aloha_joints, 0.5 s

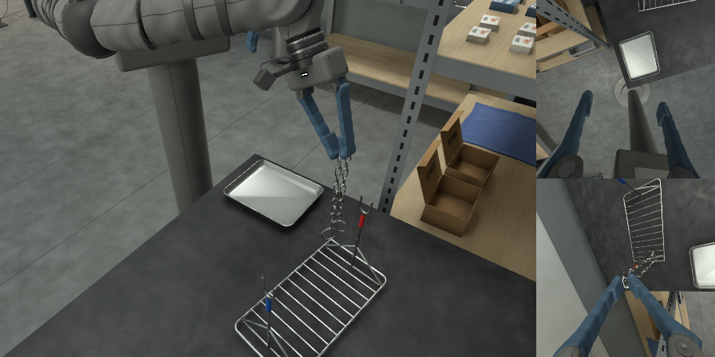R joints 97 -2 -83 60 -137 92 -72, 703 119 302, 49 15 -86, -82 -26 -51, 9. L joints 110 45 -78 121 -111 131 -147, 380 168 365, 0 0 -100, 0 -100 0, 124. Camera 1127 -221 704, -68 32 -66, 44 90 -1
[1.923, 0.784, -1.362, 2.107, -1.946, 2.294, -2.568, 1.00, 1.684, -0.039, -1.445, 1.040, -2.394, 1.613, -1.261, 0.07]

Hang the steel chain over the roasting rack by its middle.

[1.922, 0.785, -1.362, 2.108, -1.946, 2.293, -2.567, 1.00, 1.682, -0.082, -1.445, 1.011, -2.399, 1.584, -1.252, 0.00]
